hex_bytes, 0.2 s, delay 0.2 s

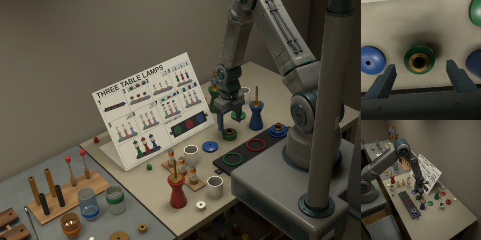R 106 1057 1465, -1 100 0, 79 0 62, 76. Base. Camera 1899, -4 57 82, 100 7 0

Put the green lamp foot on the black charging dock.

7F97F78CA8008008004E3800800800
